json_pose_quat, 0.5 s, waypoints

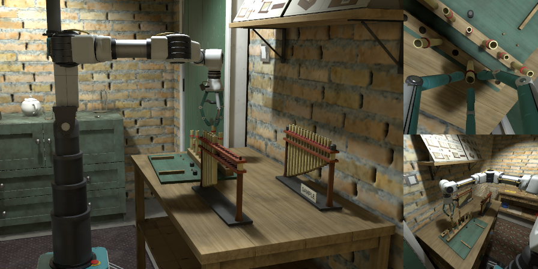R 636 14 980, 0 0 -100, -6 100 0, 27, tips 0 -20 200, 18 10 200, -17 10 200. Base. Camera 65 -1854 1333, 26 94 -20, 96 -26 1
{"arm": {"position": [0.636, 0.014, 0.980], "rotation": [0.001, 0.032, -0.999, -0.001], "gripper": 0.027, "thumb": [0.000, -0.020, 0.200], "index": [0.018, 0.010, 0.200], "middle": [-0.017, 0.010, 0.200]}, "base": [0.000, 0.000, 0.000]}

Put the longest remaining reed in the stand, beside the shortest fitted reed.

{"arm": {"position": [0.636, 0.014, 0.962], "rotation": [0.000, 0.032, -0.999, -0.001]}, "base": [0.000, -0.001, 0.000]}
